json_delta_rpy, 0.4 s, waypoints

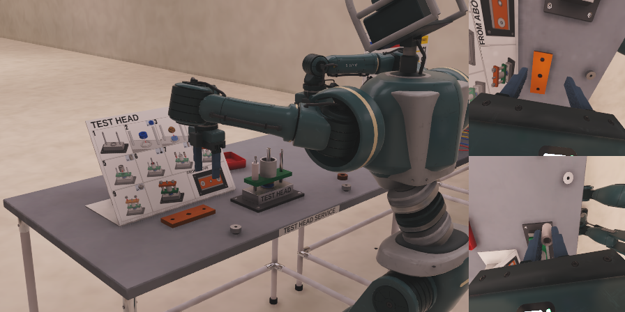R 413 -140 188, -1 0 -100, -99 -13 1, 19. L 489 215 130, 0 0 -100, -100 6 0, 70. Base. Camera -645 1149 628, 71 -64 -30, -67 -74 0

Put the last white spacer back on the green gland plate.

{"right": {"position": {"x": 42.4, "y": 90.7, "z": 4.6}, "rotation": {"roll": 0.3, "pitch": -0.1, "yaw": 3.2}, "grip": 0.00}, "left": {"position": {"x": 13.4, "y": 57.5, "z": -77.2}, "rotation": {"roll": 0.5, "pitch": -0.2, "yaw": 3.3}}, "base": {"forward": -0.1, "left": 0.0, "turn_left": 0.0}}
